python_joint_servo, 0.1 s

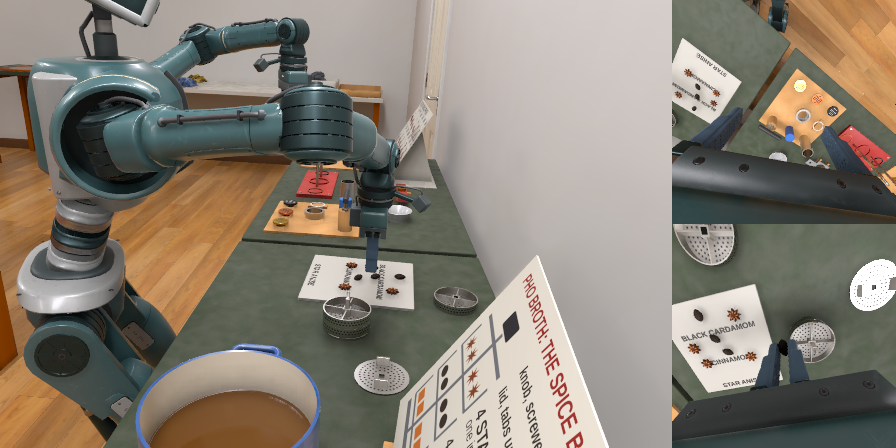R joints 105 43 -118 101 -82 71 80, 468 -209 116, 0 0 -100, -43 -90 0, 12. L joints 122 52 -103 105 112 -98 52, 424 240 310, 0 0 -100, 0 100 0, 110. Torso joints 390. Base. Camera 100 -1020 531, 32 88 -36, 95 -32 4
right.servo_j([1.836, 0.747, -2.057, 1.761, -1.434, 1.242, 1.392])
right.gripper.move(0.012)
left.servo_j([2.133, 0.910, -1.796, 1.826, 1.957, -1.703, 0.904])
left.gripper.move(0.110)
torso.move(0.390)
base.move(0.000, 0.000, 0.000)

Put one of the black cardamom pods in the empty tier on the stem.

right.servo_j([1.844, 0.839, -2.103, 1.830, -1.475, 1.214, 1.505])
right.gripper.move(0.009)
left.servo_j([2.134, 0.909, -1.796, 1.825, 1.957, -1.703, 0.903])
